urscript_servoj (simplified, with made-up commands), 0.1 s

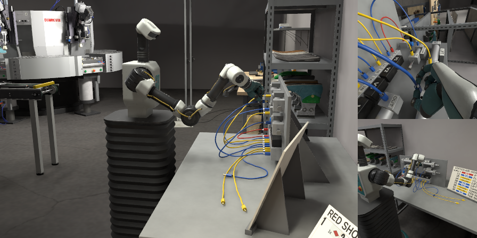R joints 54 -2 93 36 -98 -85, 656 -118 300, 72 1 -69, -1 100 0, 2, tips 17 35 106, 22 58 108, 7 45 63, -10 43 56, -22 42 51. Torso joints 372. Base. Camera 635 -2028 651, -21 95 -22, 98 21 -1
servoj([0.9427, -0.0282, 1.6182, 0.6284, -1.7033, -1.4750])
rq_move(249)
set_thumb([0.017, 0.035, 0.106])
set_index([0.022, 0.058, 0.108])
set_middle([0.007, 0.045, 0.063])
set_ring([-0.010, 0.043, 0.056])
set_little([-0.022, 0.042, 0.051])
set_torso([0.372])
set_base([0.000, 0.000, 0.0000])

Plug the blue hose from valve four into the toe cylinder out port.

servoj([0.9424, -0.0284, 1.6172, 0.6283, -1.7018, -1.4750])
rq_move(255)
set_thumb([0.019, 0.043, 0.101])
set_index([0.020, 0.050, 0.104])
set_middle([0.006, 0.045, 0.062])
set_ring([-0.010, 0.043, 0.055])
set_base([0.000, 0.000, 0.0002])
